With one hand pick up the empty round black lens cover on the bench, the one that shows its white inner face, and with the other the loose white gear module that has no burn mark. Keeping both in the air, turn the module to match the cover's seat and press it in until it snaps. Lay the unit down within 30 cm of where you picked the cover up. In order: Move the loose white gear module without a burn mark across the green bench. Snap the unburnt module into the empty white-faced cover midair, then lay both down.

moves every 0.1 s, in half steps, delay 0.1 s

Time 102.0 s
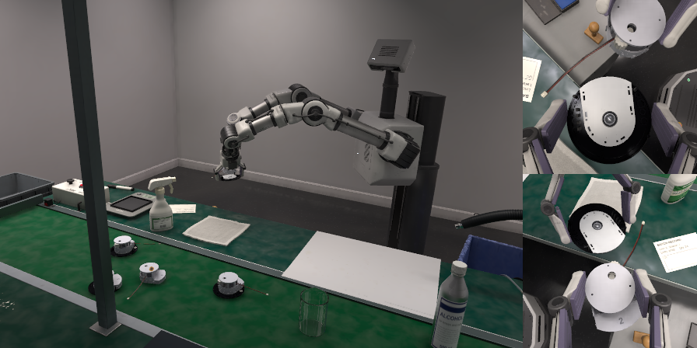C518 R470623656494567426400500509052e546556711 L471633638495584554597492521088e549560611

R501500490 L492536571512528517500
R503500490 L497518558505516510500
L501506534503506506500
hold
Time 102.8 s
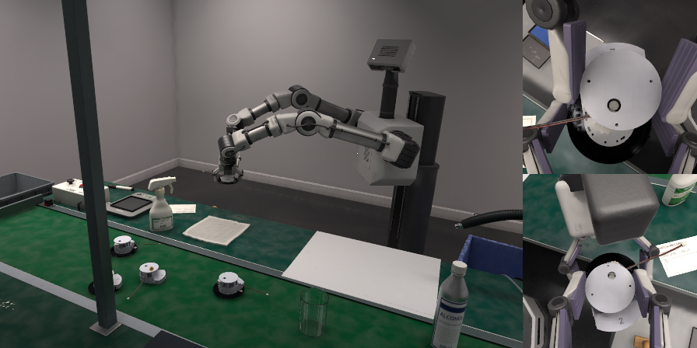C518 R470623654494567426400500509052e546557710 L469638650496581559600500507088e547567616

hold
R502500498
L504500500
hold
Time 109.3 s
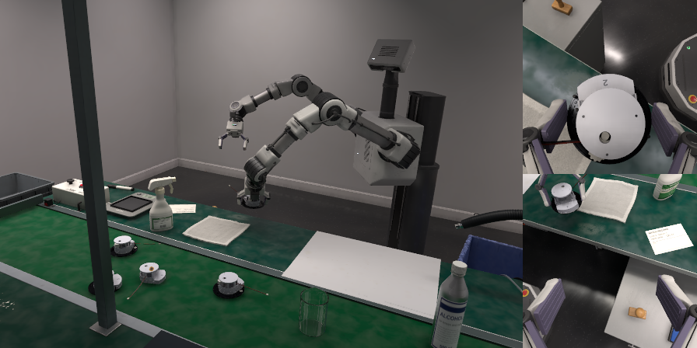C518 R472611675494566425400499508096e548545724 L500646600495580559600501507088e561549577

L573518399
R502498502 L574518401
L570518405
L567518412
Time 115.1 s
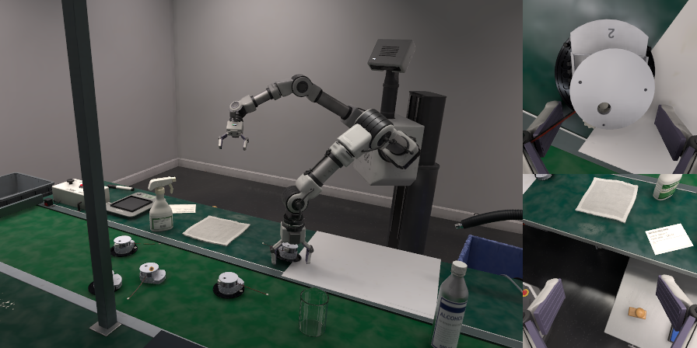C518 R472611675494566425400499508096e548545724 L529664526500600498600500507096e586556542

L504498482470500499500
L504498482470500499500
L503496484474500498500
L501496492482500500500
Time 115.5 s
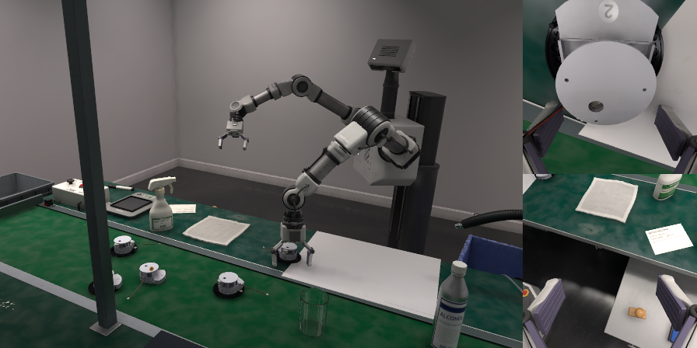C518 R472611675494566425400499508096e548545724 L529664522502597477600500507096e583555545

L502496498
hold
hold
hold
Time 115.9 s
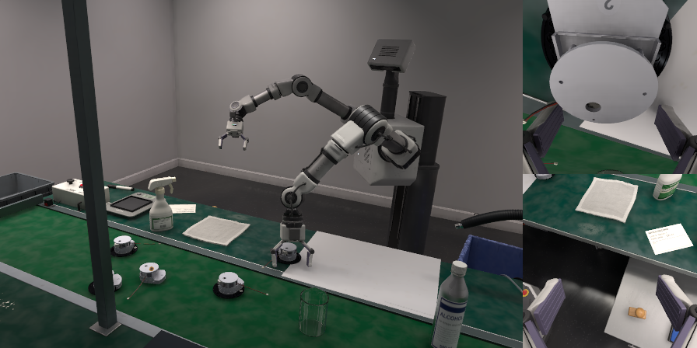C518 R472611675494566425400499508096e548545724 L529664521502596472600500507096e583554545

L503480490508500499500
L504458476514500501500
L505428469522500502500
L506404473528500502500
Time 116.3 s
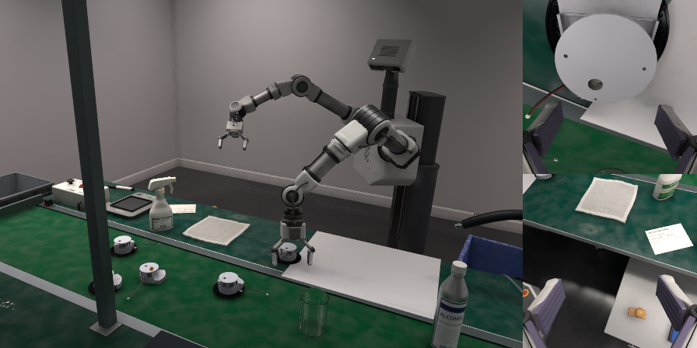C518 R472611675494566425400500508096e548545724 L529659518502598479600500507096e589553541

L504394480530500501500
L503400486528500502500
L503436494518500500500
L502472498
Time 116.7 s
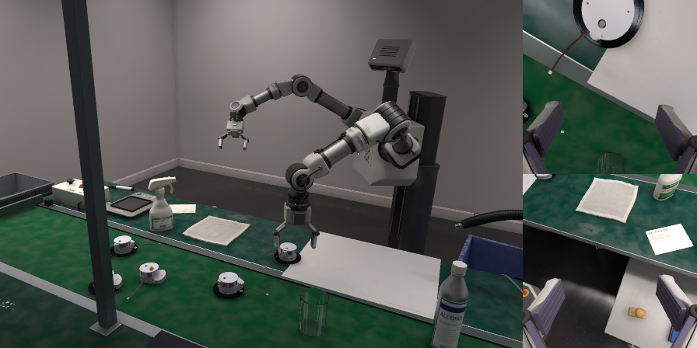C518 R472611675494566425400499508096e548545724 L530639514500600499600501507096e598550538

hold
hold
L502498504500500500500
hold
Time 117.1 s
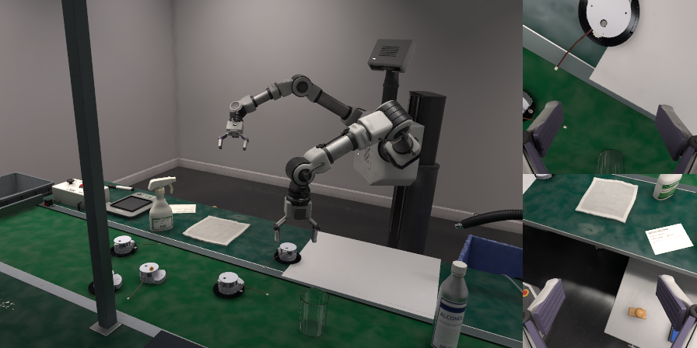C518 R472611675494566425400499508096e548545724 L530638513500600500600500507096e598550538

hold
L504498502
hold
hold
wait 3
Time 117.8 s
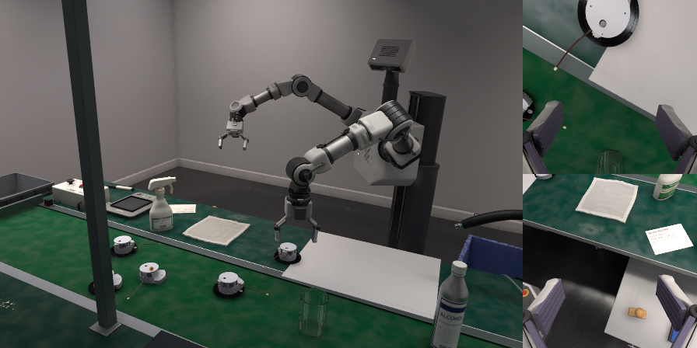C518 R472611675494566425400499508096e548545724 L530638513500600500600500507096e598550538

hold
hold
hold
hold
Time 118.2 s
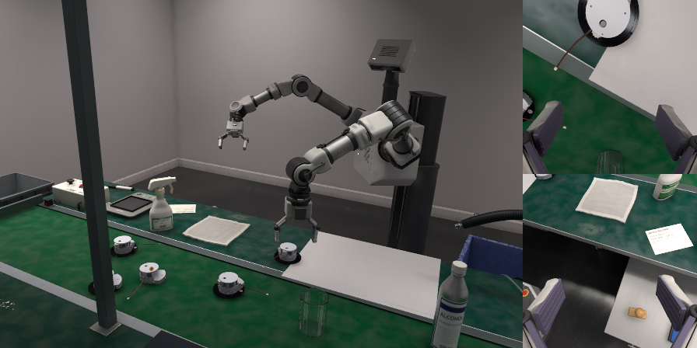C518 R472611675494566425400499508096e548545724 L530638513500600500600500507096e598550538

done
